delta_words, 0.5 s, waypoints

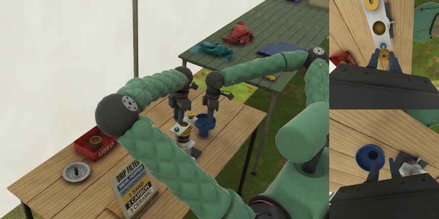R 261 1003 1323, 1 100 0, 2 0 -100, 28. L 92 890 1152, 0 100 -1, 47 0 -88, 27. Base. Camera 1169, 2 59 81, 100 -4 0

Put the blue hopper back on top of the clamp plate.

R right 2 down 29 away 1 ccw 12 L right 0 tipaway 0 close 27
